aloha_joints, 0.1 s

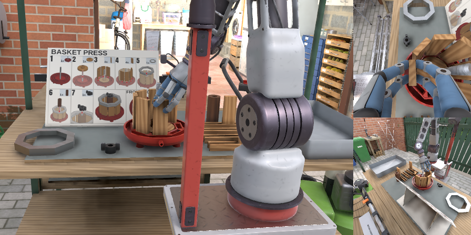R joints -9 11 131 51 44 -31, 662 196 158, 0 54 -84, 100 0 1, 7, tips 18 -11 145, 18 12 146, -18 12 146, -18 -11 146. Torso joints 404. Base. Camera -410 334 472, 94 -16 -31, -16 -99 5
[-0.158, 0.193, 2.294, 0.883, 0.768, -0.538, 0.05, 0.018, -0.011, 0.145, 0.018, 0.012, 0.146, -0.018, 0.012, 0.146, -0.018, -0.011, 0.146, 0.404, 0.000, 0.000, 0.000]

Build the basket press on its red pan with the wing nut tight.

[-0.160, 0.199, 2.295, 0.891, 0.761, -0.545, 0.00, 0.018, 0.019, 0.127, 0.018, -0.030, 0.116, -0.018, -0.030, 0.116, -0.018, 0.031, 0.116, 0.404, 0.000, 0.000, 0.000]
